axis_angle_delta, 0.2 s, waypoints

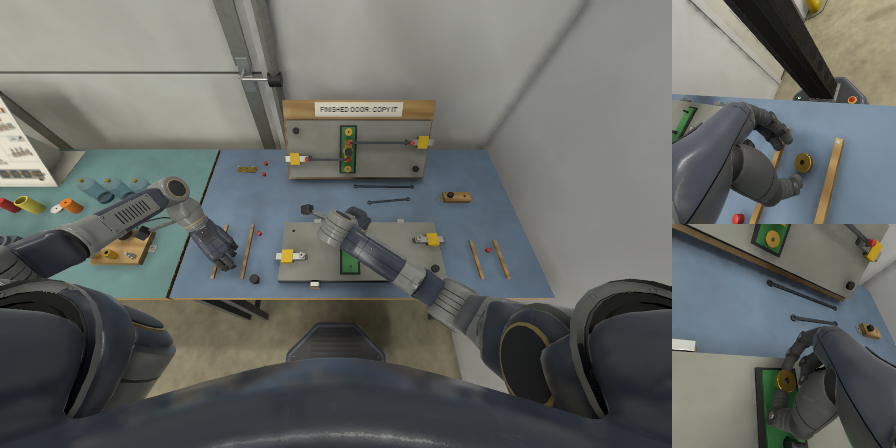R 447 -42 45, 0 0 -100, 86 -50 0, 13, tips 17 27 106, 20 65 109, 6 45 63, -10 43 56, -22 42 51. L 347 336 45, 0 0 -100, 71 71 0, 37, tips 15 -21 124, 24 -73 125, 7 -73 125, -10 -40 66, -21 -39 60. Base. Head 0 60. Camera 100 2 692, 50 0 -87, 0 -100 0

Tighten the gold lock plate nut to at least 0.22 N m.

right position: 0.0 -0.1 -0.1; rotation: -0.02 0.02 1.00 18.9; gripper: 2.0; thumb: -0.1 -0.5 0.0; index: -0.2 0.6 -0.1; middle: 0.0 -0.2 0.6; ring: 0.0 0.0 0.3; little: 0.0 -0.1 0.3
left position: 0.0 0.0 0.0; gripper: 3.7; thumb: 0.0 0.0 0.0; index: 0.0 0.0 0.0; middle: 0.0 0.0 0.1; ring: 0.0 0.0 0.0; little: 0.1 0.0 0.0
base: 0.0 0.0 0.0
head: 0.1 -0.1
